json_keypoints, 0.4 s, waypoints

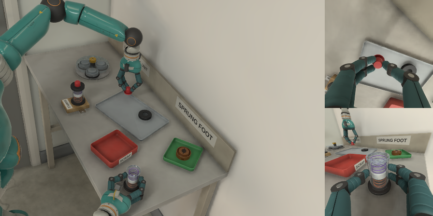R 516 -17 36, 54 83 -14, 84 -54 0, 39, tips 0 -29 145, 12 27 146, -12 27 146. L 546 433 73, 0 0 -100, 83 -56 0, 13, tips 0 15 145, 12 -15 147, -12 -16 146. Base. Camera 380 -722 942, 21 74 -63, 98 -17 13
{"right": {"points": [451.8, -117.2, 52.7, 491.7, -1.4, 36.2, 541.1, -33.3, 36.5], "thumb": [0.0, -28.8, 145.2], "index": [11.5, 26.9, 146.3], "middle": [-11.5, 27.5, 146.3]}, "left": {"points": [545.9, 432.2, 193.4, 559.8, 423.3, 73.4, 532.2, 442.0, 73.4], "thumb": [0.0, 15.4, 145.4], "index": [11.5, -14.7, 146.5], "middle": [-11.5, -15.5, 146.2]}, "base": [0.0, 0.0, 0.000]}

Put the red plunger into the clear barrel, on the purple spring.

{"right": {"points": [451.9, -117.4, 52.7, 498.0, -5.7, 36.3, 534.9, -29.5, 36.5], "thumb": [0.0, -19.6, 143.0], "index": [11.5, 20.3, 144.8], "middle": [-11.5, 20.9, 145.1]}, "left": {"points": [537.8, 290.8, 221.0, 545.4, 286.6, 100.9, 528.7, 297.7, 101.1], "thumb": [0.0, 8.7, 143.2], "index": [11.5, -9.7, 145.1], "middle": [-11.5, -9.7, 144.7]}, "base": [-0.1, 0.0, 0.000]}
